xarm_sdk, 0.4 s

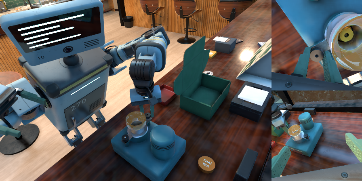R 344 -283 322, 77 48 -42, 51 -86 -7, 110. L 494 51 139, 0 0 -100, -70 -71 0, 26. Base. Camera 846 -325 650, -58 55 -60, 74 66 -12
right.set_servo_cartesian([344.3, -282.8, 322.2, -171.2, -64.7, 22.6])
right.set_gripper_position(850)
left.set_servo_cartesian([493.8, 51.0, 139.1, 179.9, -0.3, -44.4])
left.set_gripper_position(200)
base.move(0.0, 0.0, 0.0)

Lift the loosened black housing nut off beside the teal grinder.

right.set_servo_cartesian([344.1, -282.9, 322.1, -171.2, -64.7, 22.6])
left.set_servo_cartesian([492.4, 50.8, 158.3, 180.1, -0.8, -45.5])
left.set_gripper_position(153)
base.move(-0.1, 0.2, 0.0)
